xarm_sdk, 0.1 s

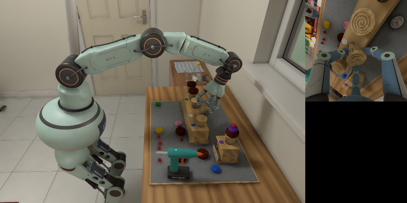R 573 -30 894, -35 0 -94, 93 -5 -35, 43, tips 0 -29 146, 26 15 146, -26 14 146. Base. Camera 305 -843 1487, 1 83 -56, 100 -3 -3
arm.set_servo_cartesian([573.0, -29.7, 894.4, -159.4, 1.1, 87.3])
arm.set_gripper_position(257)
arm.move_thumb(0.0, -29.0, 146.2)
arm.move_index(25.9, 15.1, 145.9)
arm.move_middle(-25.8, 14.2, 146.1)
base.move(0.0, 0.0, 0.0)

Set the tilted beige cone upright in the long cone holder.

arm.set_servo_cartesian([575.0, -29.8, 897.4, -159.4, 1.0, 87.3])
arm.set_gripper_position(169)
arm.move_thumb(0.0, -21.5, 143.8)
arm.move_index(14.6, 9.1, 141.6)
arm.move_middle(-14.8, 7.8, 141.8)
base.move(0.2, 0.0, 0.0)
